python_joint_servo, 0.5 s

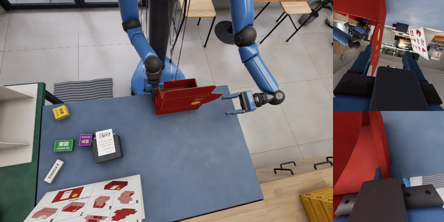R joints -13 -3 111 -5 -88 13, 481 -142 25, 35 0 -93, -1 -100 0, 13. L joints 18 45 39 68 -109 78, 627 190 162, -7 -95 -31, 100 -7 -3, 70. Torso joints 692. Base. Camera 821 -233 843, -29 17 -94, 19 98 11
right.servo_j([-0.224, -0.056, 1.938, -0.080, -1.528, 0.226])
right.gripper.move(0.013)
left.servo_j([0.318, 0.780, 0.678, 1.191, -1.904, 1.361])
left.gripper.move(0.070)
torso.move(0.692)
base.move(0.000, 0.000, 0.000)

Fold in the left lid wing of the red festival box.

right.servo_j([-0.226, -0.058, 1.935, -0.083, -1.517, 0.229])
right.gripper.move(0.004)
left.servo_j([0.273, 0.594, 0.976, 1.315, -1.869, 1.608])
